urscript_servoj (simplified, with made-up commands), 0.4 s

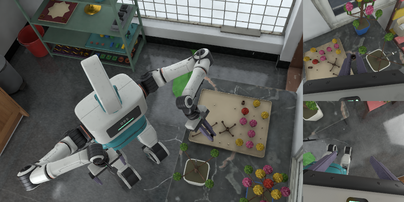R joints 147 49 -106 118 -45 98 -113, 300 -199 329, 0 0 -100, 0 -100 0, 128. L joints 123 61 -98 126 -99 92 -102, 472 284 274, 55 16 -82, 28 -96 -1, 17. Torso joints 246. Base. Camera 865 -186 1671, -47 23 -85, 63 76 -14
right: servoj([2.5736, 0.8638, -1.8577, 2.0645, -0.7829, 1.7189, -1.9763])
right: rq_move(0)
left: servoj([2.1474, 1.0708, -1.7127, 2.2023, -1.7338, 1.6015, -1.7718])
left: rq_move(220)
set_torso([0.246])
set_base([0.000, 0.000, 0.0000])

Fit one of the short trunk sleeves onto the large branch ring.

right: servoj([2.5721, 0.8655, -1.8585, 2.0664, -0.7841, 1.7169, -1.9763])
left: servoj([2.1858, 0.7780, -1.6545, 2.0276, -1.6321, 1.6068, -1.7264])
left: rq_move(255)
set_base([0.000, 0.000, -0.0001])
